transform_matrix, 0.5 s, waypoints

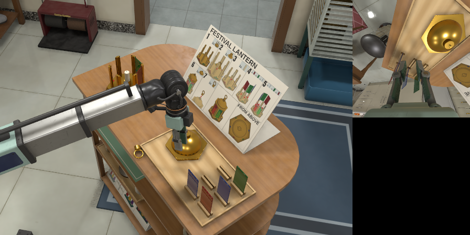R 391 -684 975, -16 -15 -98, 95 -29 -11, 24. Camera -423 -776 2028, 66 9 -75, 16 -99 2
matrix: 0.266 0.951 -0.160 0.391 0.945 -0.289 -0.150 -0.684 -0.189 -0.111 -0.976 0.975; gripper: 0.024

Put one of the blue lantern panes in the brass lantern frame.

matrix: 0.684 0.688 -0.241 0.309 0.651 -0.725 -0.224 -0.731 -0.329 -0.004 -0.944 0.965
